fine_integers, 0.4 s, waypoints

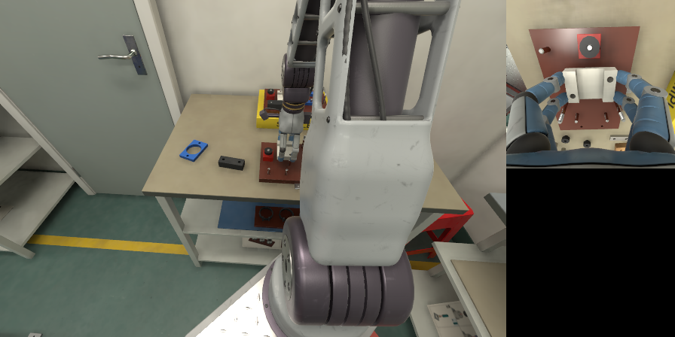R 627 -271 67, 1 -1 -100, 73 -68 1, 71, tips 18 -44 147, 18 43 147, -18 43 147, -18 -44 147. Base. Camera 287 141 543, 53 -42 -74, -63 -78 0
62717,-27084,6660,28680,12561,108,7103,1839,-4373,14651,1842,4330,14673,-1842,4331,14661,-1842,-4352,14659,0,0,0

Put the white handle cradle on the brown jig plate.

62733,-27239,5558,28685,12562,105,5617,1839,-3350,14573,1842,2672,14498,-1842,2615,14476,-1842,-2545,14464,22,35,-3
